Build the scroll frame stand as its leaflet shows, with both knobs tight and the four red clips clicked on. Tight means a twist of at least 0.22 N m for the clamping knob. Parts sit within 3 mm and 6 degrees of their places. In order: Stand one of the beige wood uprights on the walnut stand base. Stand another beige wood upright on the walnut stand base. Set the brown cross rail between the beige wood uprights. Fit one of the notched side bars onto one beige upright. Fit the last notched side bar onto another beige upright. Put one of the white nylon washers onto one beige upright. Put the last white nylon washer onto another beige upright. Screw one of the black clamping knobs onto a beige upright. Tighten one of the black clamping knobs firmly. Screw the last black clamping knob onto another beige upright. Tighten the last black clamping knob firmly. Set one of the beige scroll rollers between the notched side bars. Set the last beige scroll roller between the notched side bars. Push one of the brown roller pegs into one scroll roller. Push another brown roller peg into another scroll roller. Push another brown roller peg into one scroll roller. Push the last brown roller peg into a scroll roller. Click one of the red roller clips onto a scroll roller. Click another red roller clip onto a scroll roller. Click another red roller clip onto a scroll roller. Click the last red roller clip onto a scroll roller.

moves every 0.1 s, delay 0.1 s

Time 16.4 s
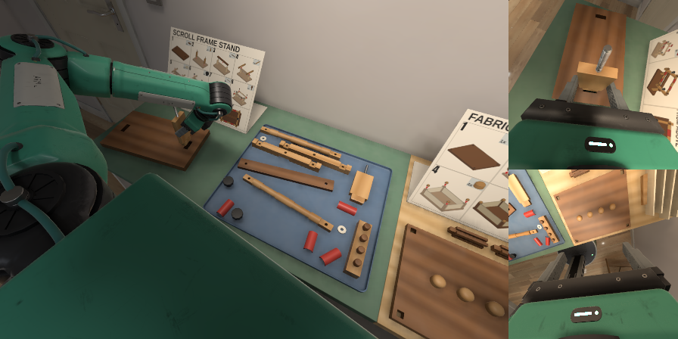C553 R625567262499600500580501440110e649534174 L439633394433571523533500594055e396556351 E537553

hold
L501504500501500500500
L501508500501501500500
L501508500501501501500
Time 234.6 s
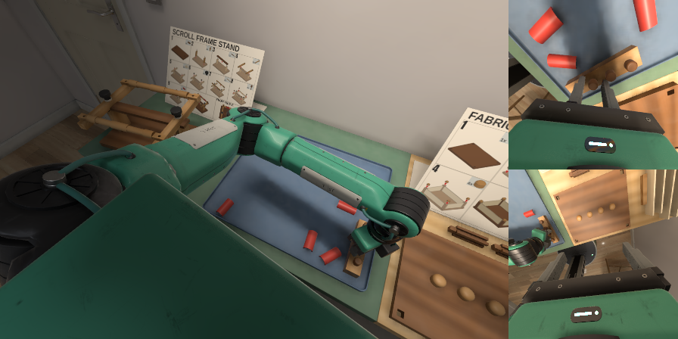C553 R624567262499600500580501440110e648533174 L569649295500600500593500536032e493595350 E537553

hold
L499499500
hold
hold
L499488500
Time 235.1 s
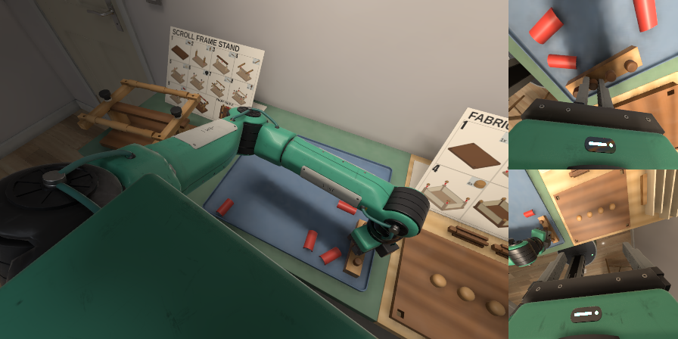C553 R624567262499600500580501440110e648533174 L569649295500600500593500536016e493595350 E537553

L499475500
L497463501500499500500
L493459506500498501500
L481465518500497500500
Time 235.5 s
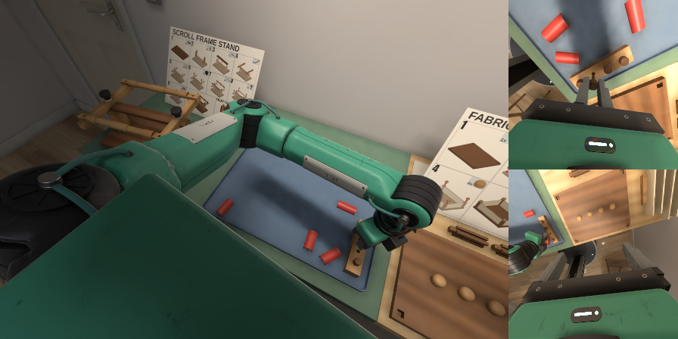C553 R624567262499600500580501440110e648533174 L568637296500600500593500536016e494591351 E537553

L469474531500497500500
L462480537500496500500e455491520
L462481538499496501500
L462482537500497501500
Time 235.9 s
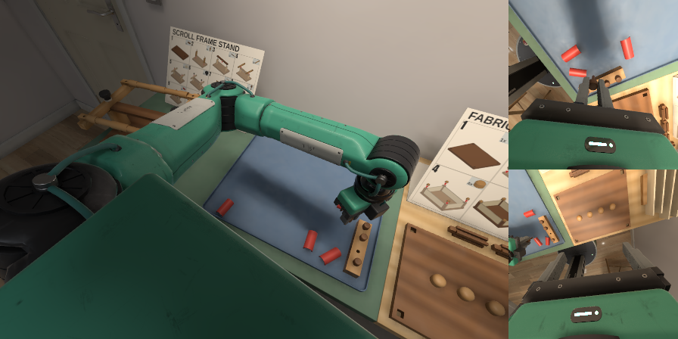C553 R624567262499600500580501440110e648533174 L555627309500600500591500541016e481585359 E537553

L462481537500497501500
L462482537500496500500
L462482538500496500500
L462482538500496500500
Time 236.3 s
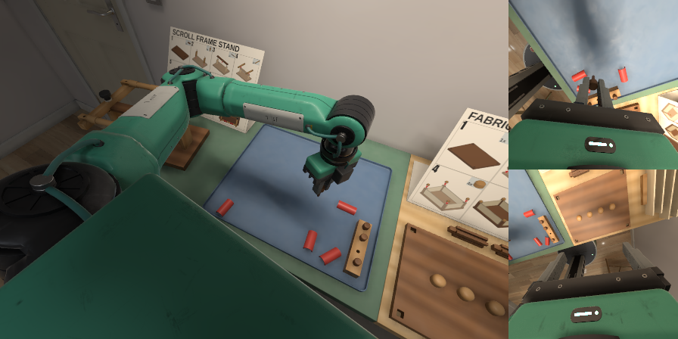C553 R625567262499600500580501440110e648533174 L539619326500600500589500546016e459579365 E537553

L462483538500496500500
L461485538500497501500
L461486538500497501500
L462487538501496500500
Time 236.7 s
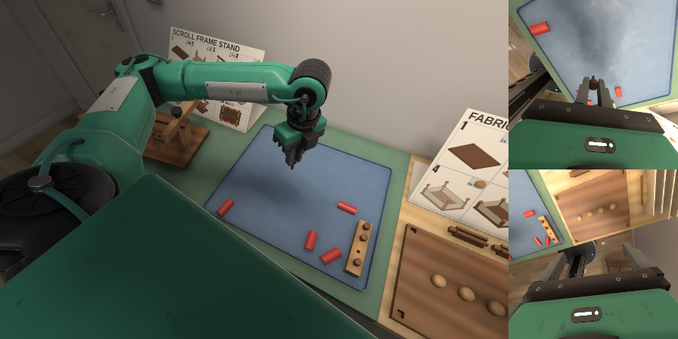C553 R625567262499600500580501440110e648533174 L523612342500600500586500550016e437573366 E537553

L462488538501496500500
L461489539500496500500
L461489539500496501500
L461490538500496501500
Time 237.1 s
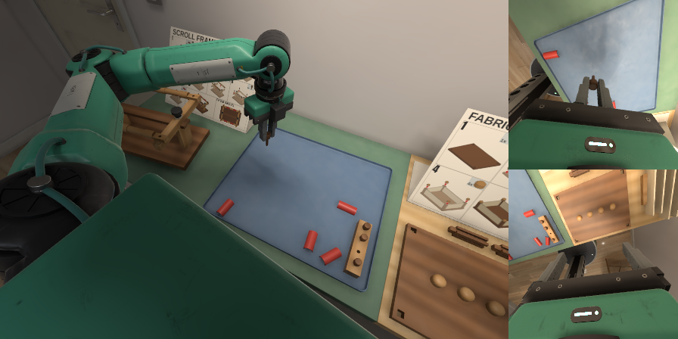C553 R625567262499600500580501440110e648533174 L507607360500600500583500556016e417567361 E537553

L461490538501497500500
L461491539501497500500
L461493539500496500500
L461495538500496500500
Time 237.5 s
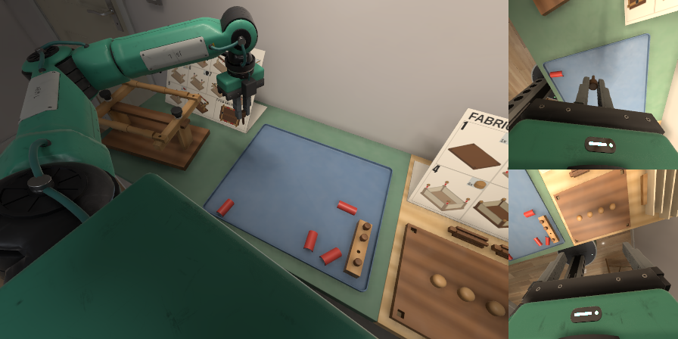C553 R625567262499600500580501440110e648533174 L490603377500600500580500560016e402563355 E537553

L460496538501496501500
L460496539501497501500
L461497539501497500500
L461498539501496500500
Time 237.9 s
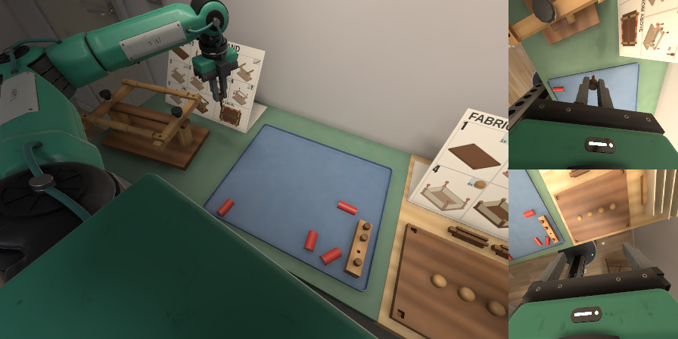C553 R625567262499600500580501440110e648533174 L473602395500600500577500564016e394561349 E537553

L461498538500496500500
L461497538500496500500
L462498537501496501500e500495501
L468502532501497501500
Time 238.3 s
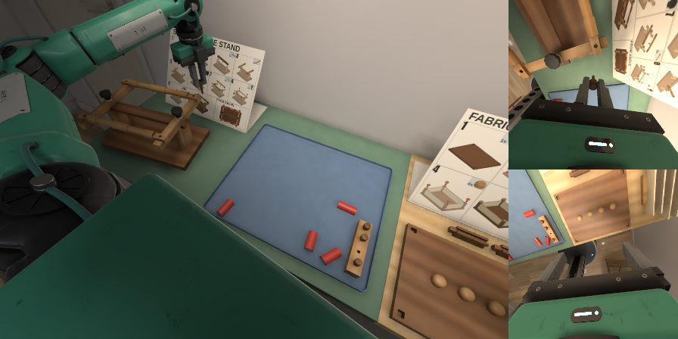C553 R625567262499600500580501440110e648533174 L456602412500600499573500568016e390559347 E537553

L475506526501498500500
L485512515501498500500
L493514505
L498509500
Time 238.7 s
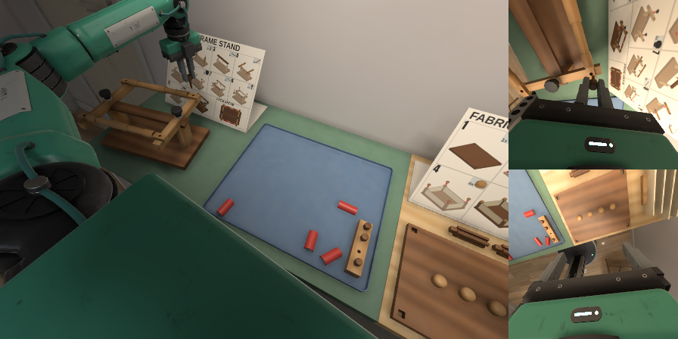C553 R625566262499600500580501440110e648533174 L447605421500600500570500571016e391558347 E537553

hold
L501499499
hold
L501499498
L503501495500500501500
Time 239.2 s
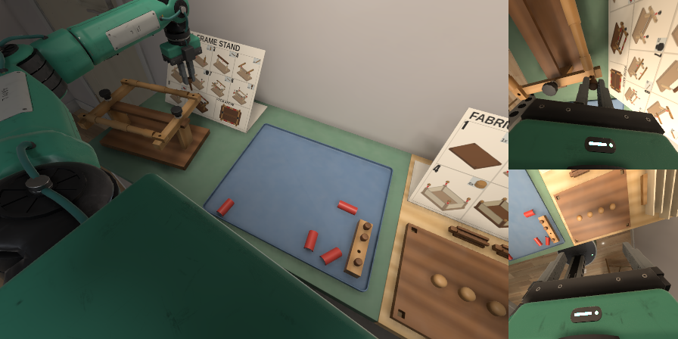C553 R625566262499600500580501440110e648533174 L447607422500600500570500571016e391559347 E537553

L504503492499500501500
L503505492
L501506495
L501506498
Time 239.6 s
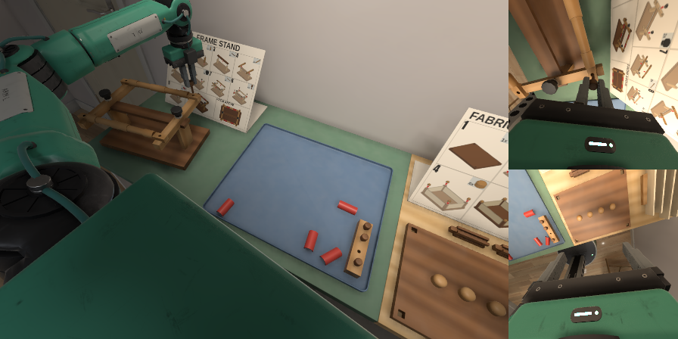C553 R625566262499600500580501440110e648533174 L448609420499600499570501571016e390559347 E537553

L500505499
L500503499
hold
hold
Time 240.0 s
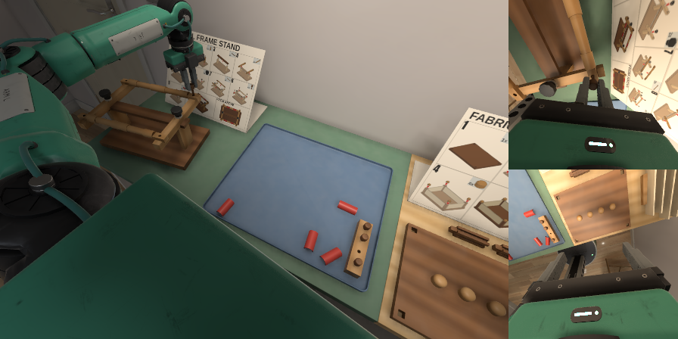C553 R625566262499600500580501440110e648533174 L448611419499600499570501571016e390560347 E537553

hold
hold
hold
L501498497
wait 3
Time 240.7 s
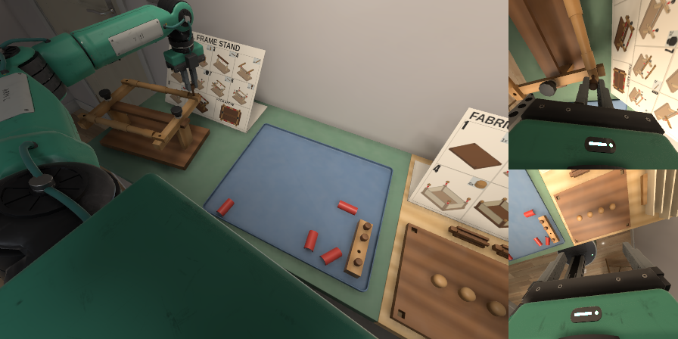C553 R625566262499600500580501440110e648533174 L448611419499600499570501571016e390560347 E537553

L500504499
L499509500
L499511500
L499510499
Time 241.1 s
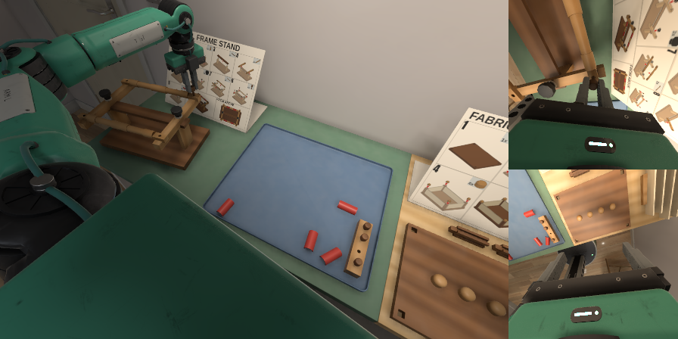C553 R625566262499600500580501440110e648533174 L448613419499600499570501571016e390560347 E537553

L499509498
L500506499
L500502499
hold
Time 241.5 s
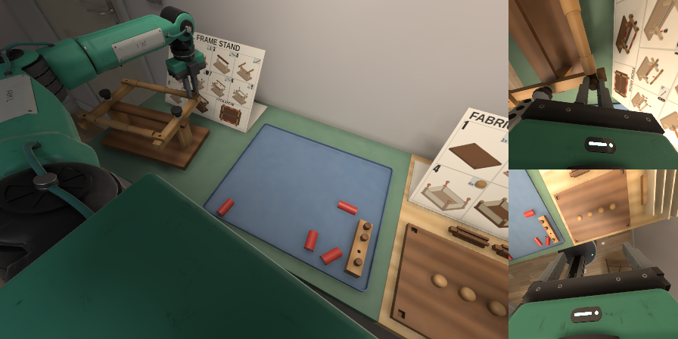C553 R625566262499600500580501440110e648533174 L448618419499600499570501571016e390561347 E537553

hold
L500500499
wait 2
L500500499500500501512
L500499499
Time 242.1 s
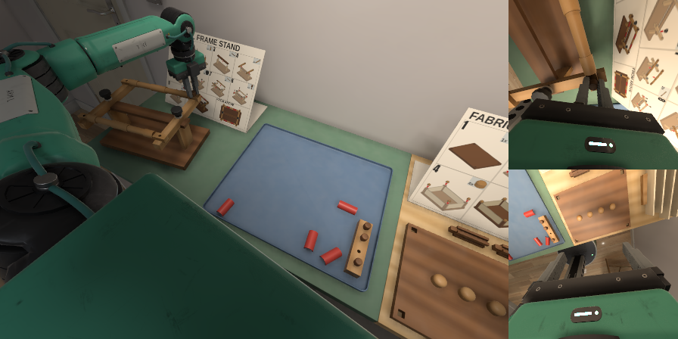C553 R625566262499600500580501440110e648533174 L448618420499600499570501571016e390561347 E537553

L500499499500500500500
hold
hold
hold
hold
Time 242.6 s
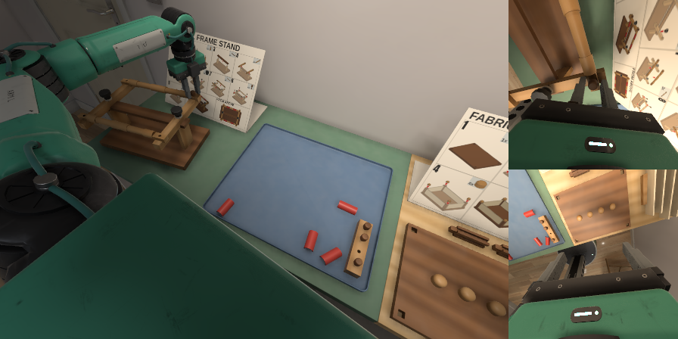C553 R625566262499600500580501440110e648533174 L448618419498600499570502571028e390561347 E537553

L500488499
L501476498500500500504
L506469494500501500500
L513469488500503500500
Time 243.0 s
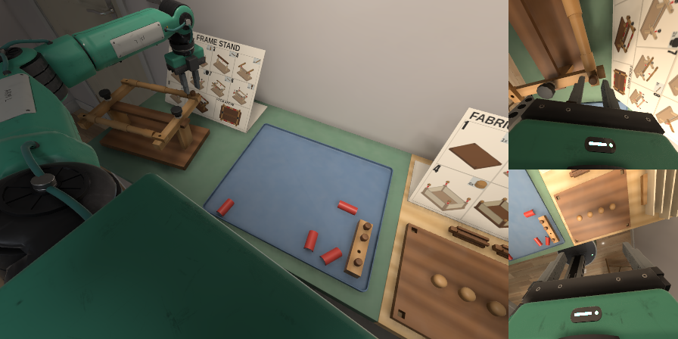C553 R625566262499600500580501440110e648533174 L448612419498600499571502571032e390560347 E537553

L525480479500504500500
L536494470500503500500
L541500465500503500500
L541500465500504500500
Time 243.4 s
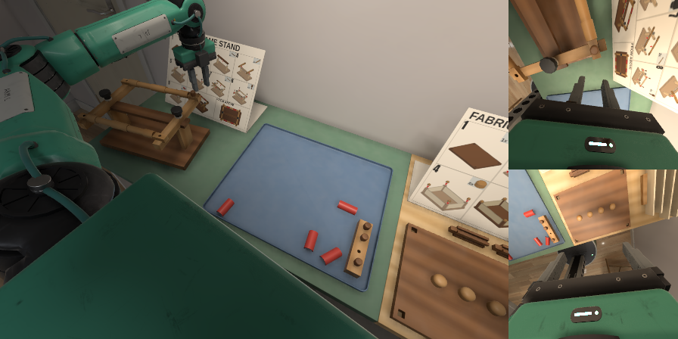C553 R625566262499600500580501440110e648533174 L461605409498600500574501567032e391559348 E537553

L540500465500504499500
L541501465500503499500
L541501465500503500500e518503512
L541501465499504500500
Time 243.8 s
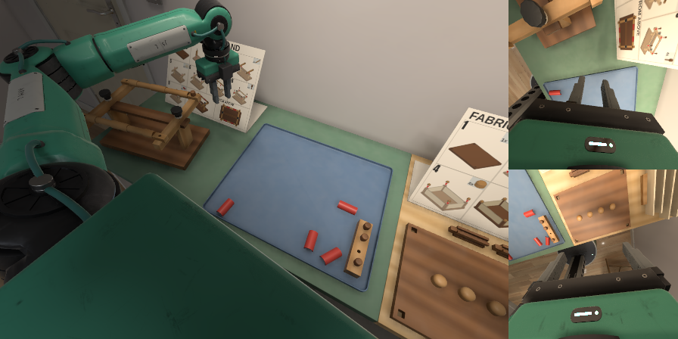C553 R625566262499600500580501440110e648533174 L478606394499600500577501563032e396562351 E537553

L541502465499504499500
L541504465500504499500
L540505466500503500500
L540505466500503500500
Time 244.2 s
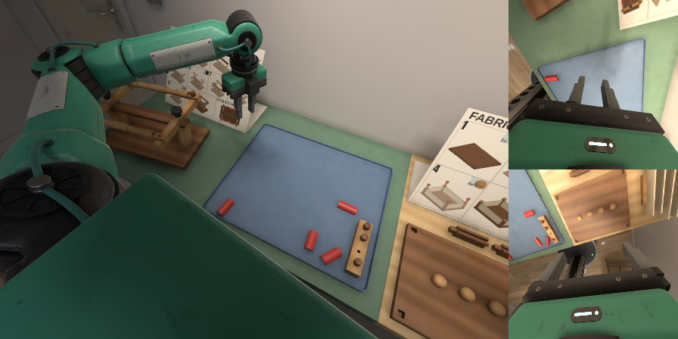C553 R625567262499600500580501440110e648533174 L496608379499600500581501559032e405564356 E537553

L540507465500504499500
L540508465500504499500
L540508466500504500500
L540508466500504500500e542507511
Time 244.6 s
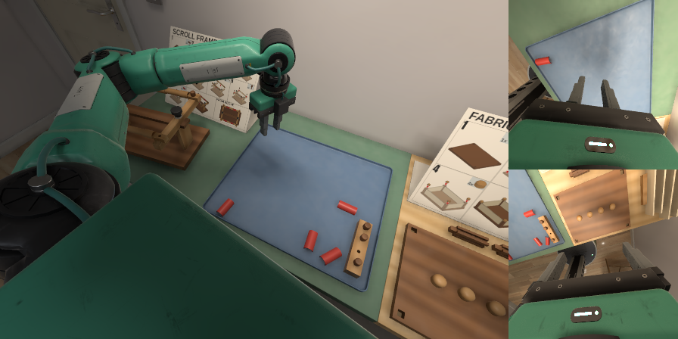C553 R625567262499600500580501440110e648533174 L514611365499600500584501554032e420569362 E537553

L539510466500503499500e543508508
L539510466500503499500
L539511466500504500500
L539512467500504500500
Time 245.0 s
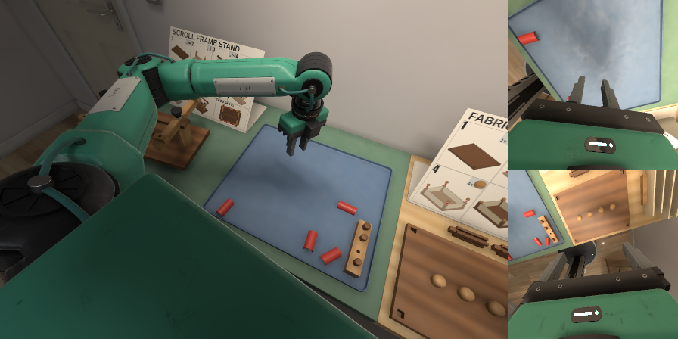C553 R625567262499600500580501440110e648533174 L531616350499600500587501550032e438573366 E537553

L538514467500504499500
L538515467500504499500
L538515467500503499500
L538515467500503499500
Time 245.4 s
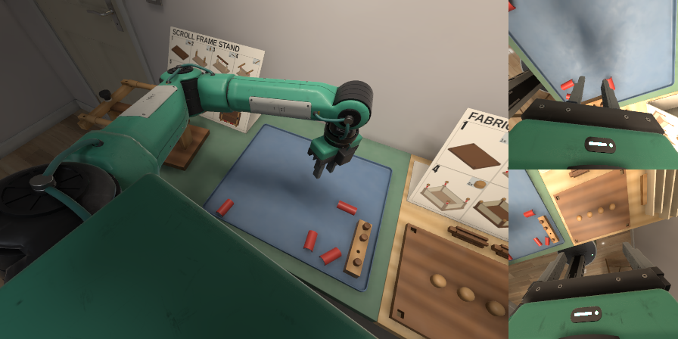C553 R625567262499600500580501440110e648533174 L548622335499600500590501545032e459579365 E537553

L537516467500504499500
L537516468500504499500
L537515468500504499500
L536515469500503499500
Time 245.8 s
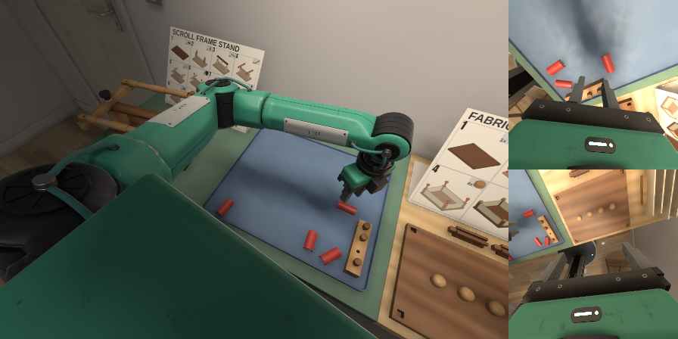C553 R625567262499600500580501440110e648533174 L565630321499600500592500540032e478584360 E537553

L530517474500503500500
L522519480
L512518489500502499500
L503516496
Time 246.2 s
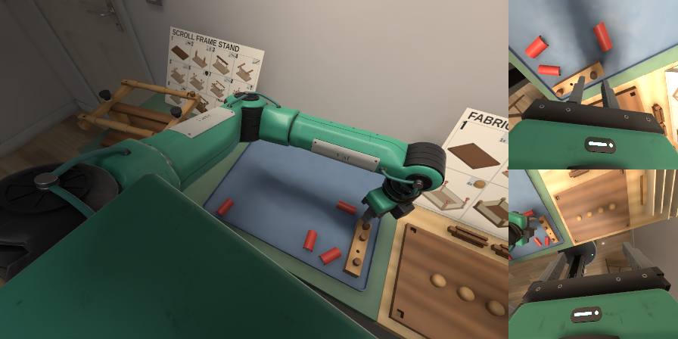C553 R624567262499600500580501440110e647533174 L577638311499600500593501536032e493588353 E537553

L499509500
hold
hold
L499499499
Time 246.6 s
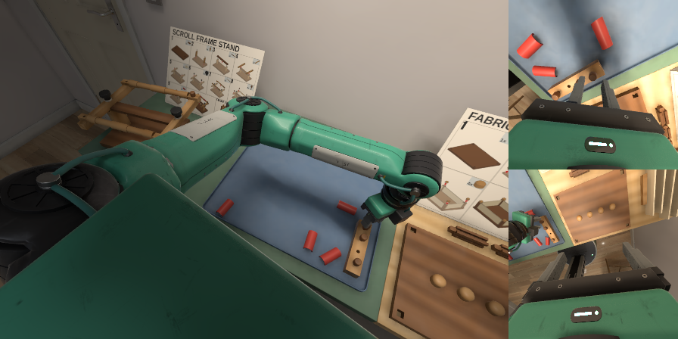C553 R624567262499600500580501440110e648533174 L578641311500600500594500535032e494590352 E537553

hold
hold
L497500501
hold
hold
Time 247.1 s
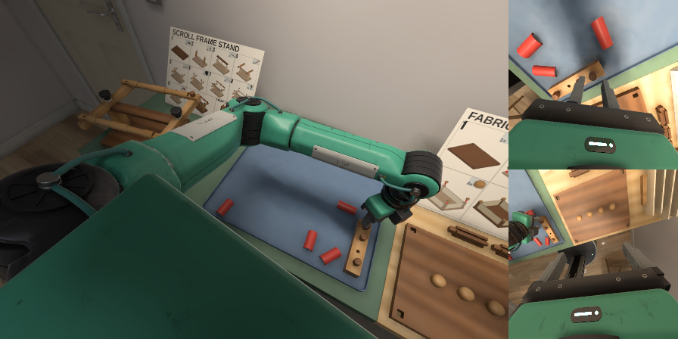C553 R624567262499600500580501440110e648533174 L578641311500600500594500535032e494590352 E537553

hold
L498505500
L498511500
L498513500
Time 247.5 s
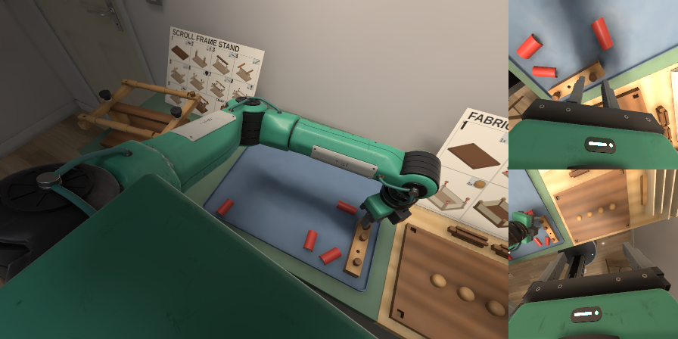C553 R624567262499600500580501440110e648533174 L577642311500600500594500535032e494590352 E537553

L499512499
L499510499500500499500
L499507500
L499503500
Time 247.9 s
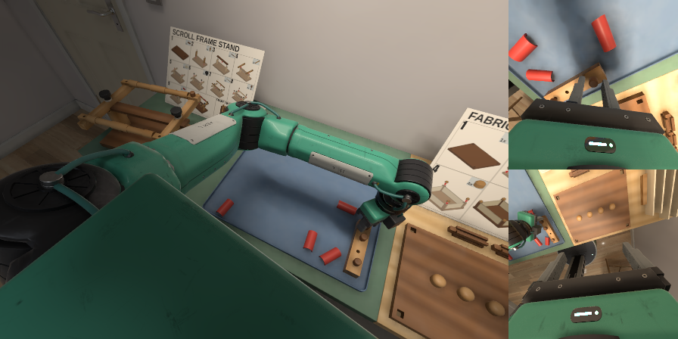C553 R624567262499600500580501440110e648533174 L577648311500600500594500535032e493593351 E537553

hold
hold
L499499500500500500468
hold
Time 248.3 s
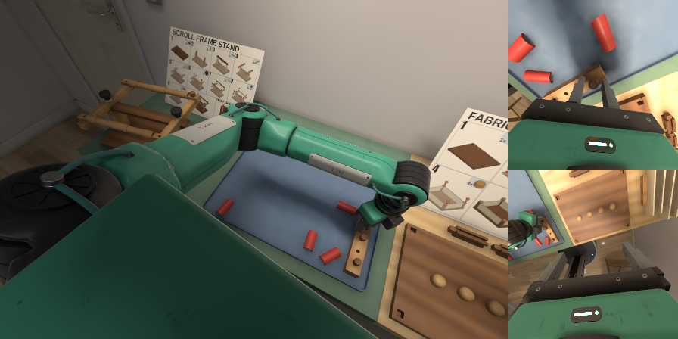C553 R624567262499600500580501440110e648533174 L577649311500600500594500535032e493593351 E537553

hold
hold
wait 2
L498488500
L498475500
